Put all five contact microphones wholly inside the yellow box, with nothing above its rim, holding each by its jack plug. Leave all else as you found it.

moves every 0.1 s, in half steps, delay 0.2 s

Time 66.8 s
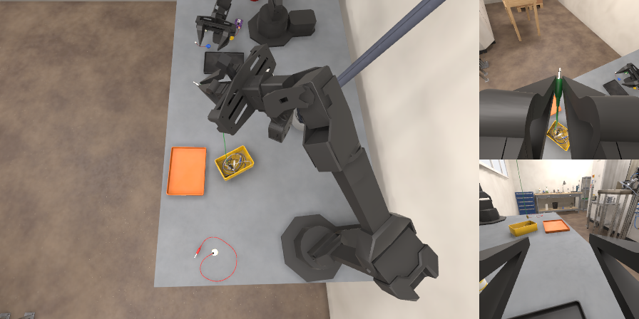C572 R474676412473508404404493527066 L486593310430559539548500587006

L556536511507506505500
L569550522505510504500
L584554531505516504500
L596550534503520503500
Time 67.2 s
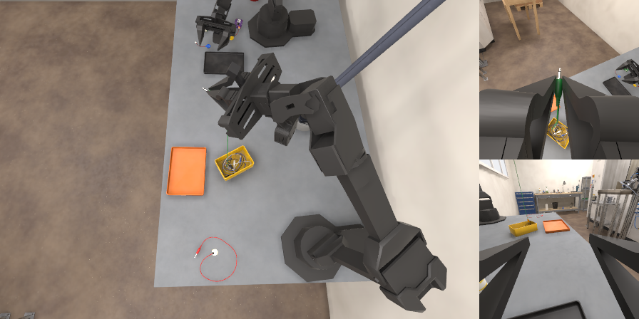C572 R474676412473508404404493527066 L490599310430559539548500588006

L596542534502526501500
L584536533500530496500
L543544531498518495500
L504554528497502497500
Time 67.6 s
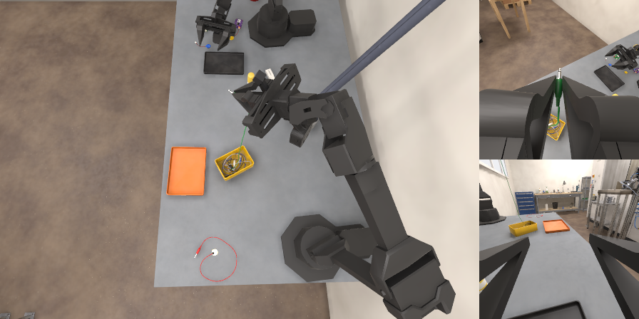C572 R474676412473508404404493527066 L503610317434560545556500583006

L470546509503490503500
L449538492507482509500
L442524469511480511500
L439516450509478510500
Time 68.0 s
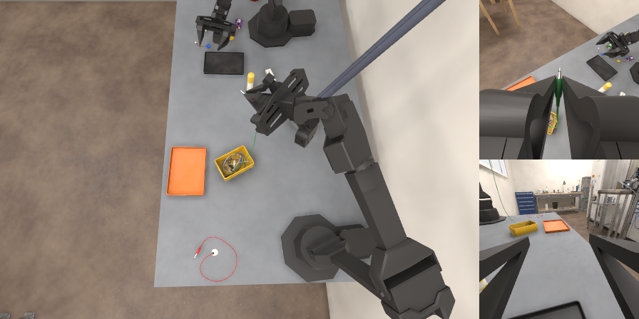C572 R474676412473508404404493527066 L507618321438563547560499580006

L436518440508480508500
L431522436506478507500
L422542439503476503500
L413564444501474503500
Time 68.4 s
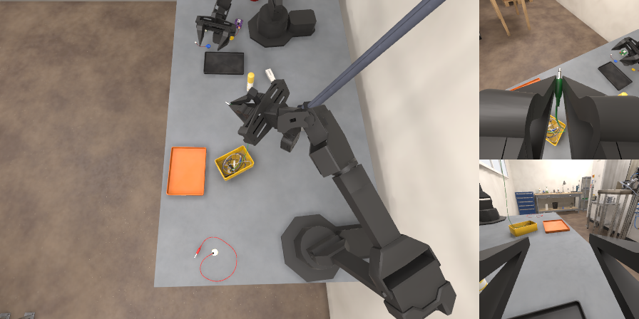C572 R474676412473508404404493527066 L497625317431560542552499586006

L409580449500478500500
L409590453498484499500
L421586456497484501500
L438580461499482502500
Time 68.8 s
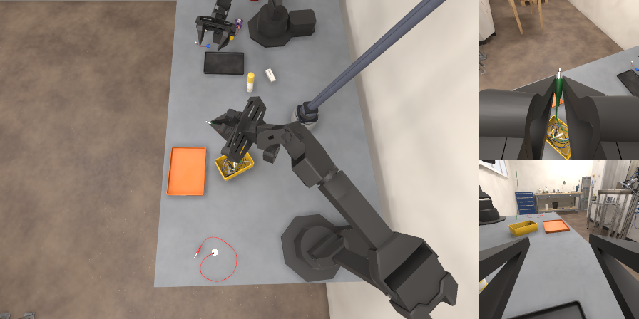C572 R474676412473508404404493527066 L485634309426559533540499591006

L473568478
L506554496501492503500
L541536517500500504500
L566528534502504505500
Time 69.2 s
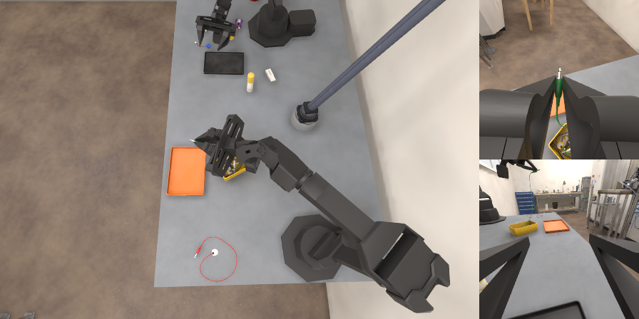C572 R474676412473508404404493527066 L475647303424559526532499595006

L579536549498504504500
L583546555497502503500
L581544560496500498500
L574548562494498493500
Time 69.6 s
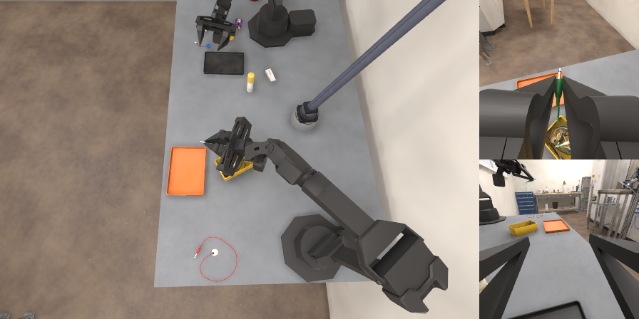C572 R474676412473508404404493527066 L482655306424559525531499595006

L565550551494498489500
L554550538495496487500
L535550521495496487500
L519552506495496485500
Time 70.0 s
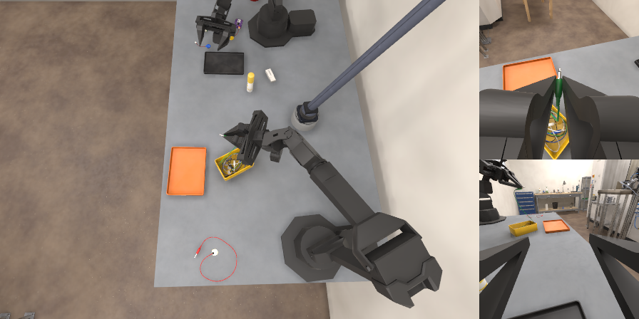C572 R474676412473508404404493527066 L494663315425562523529500596006

L500548500494498482500
L487546499496498479500
L472550499496496479500
L462550503500494480500
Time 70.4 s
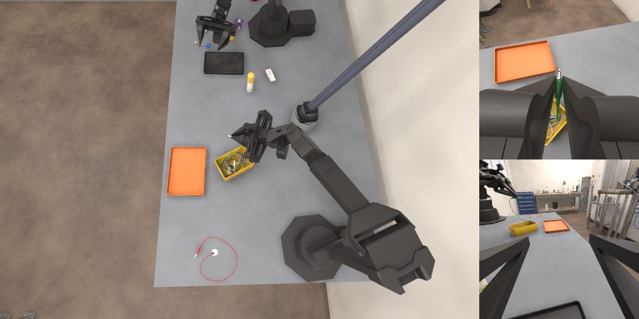C572 R474676412473508404404493527066 L498671317430569520528501596006

L459554504501494483500
L461560501500496485500
L472568490496496483500
L483574478495496481500
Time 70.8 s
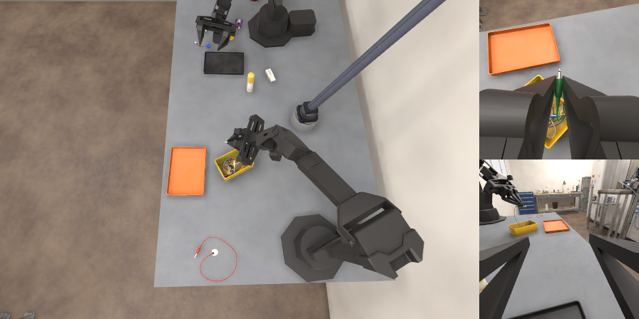C572 R474676412473508404404493527066 L495680316438577516526501597006

L493562460498496480500
L501552446500498478500
L505566448497498477500
L505584463495498476500
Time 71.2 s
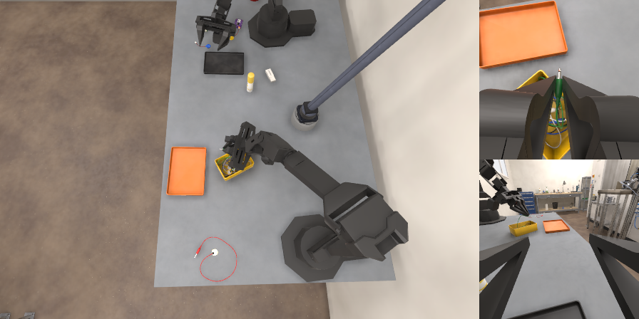C572 R474676412473508404404493527066 L492691313446583513524501597006

L504580480494498482500
L503564488497498488500
L502536494
hold
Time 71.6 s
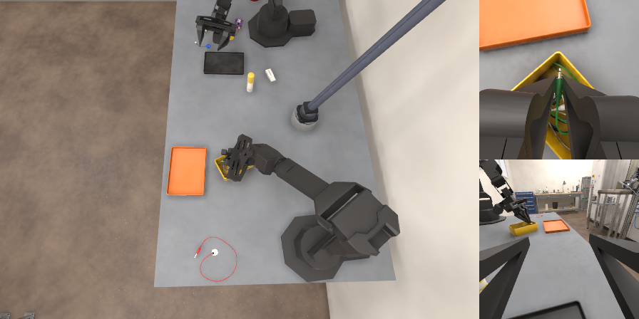C572 R474676412473508404404493527066 L492703307456589510523501597006

hold
L498502499
hold
hold
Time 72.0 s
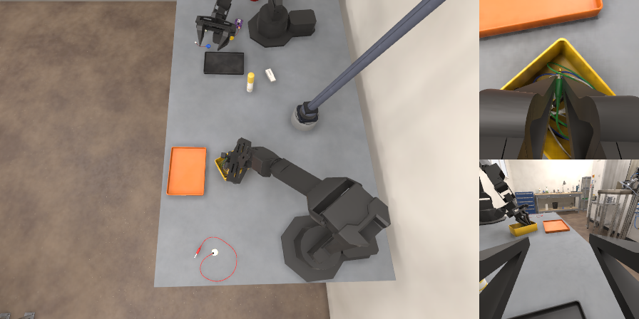C572 R474676412473508404404493527066 L493707306459591509523501597006

hold
hold
L498498499500500500510
L498498499500500500508
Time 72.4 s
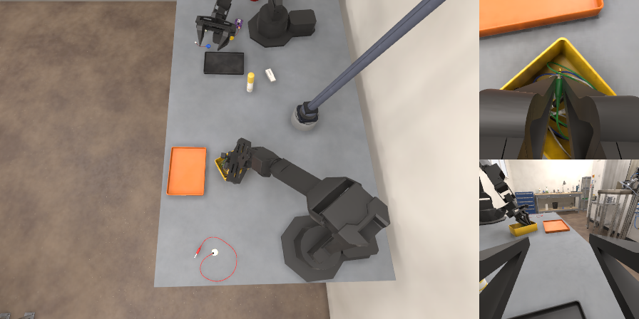C572 R474676412473508404404493527066 L493707306459591509523501597006

hold
hold
hold
hold
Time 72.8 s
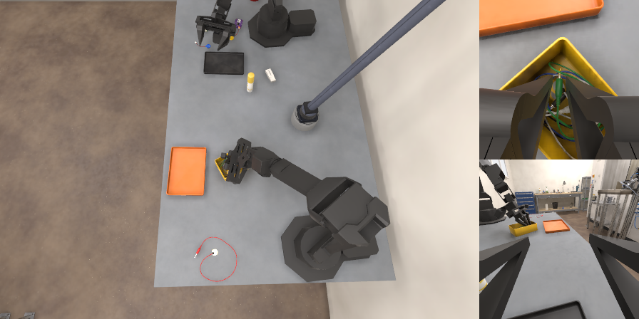C572 R474676412473508404404493527066 L493707306459591509523501597014

hold
hold
hold
hold
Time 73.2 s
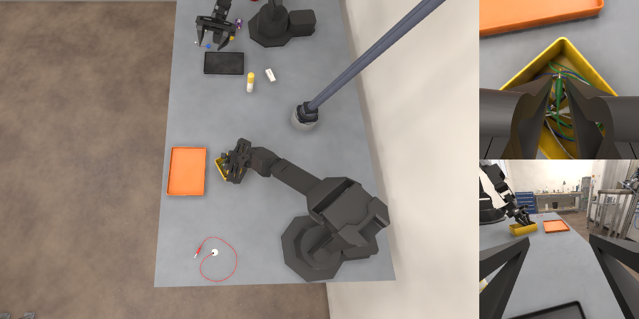C572 R474676412473508404404493527066 L493707306459591509523501597014

hold
hold
hold
hold
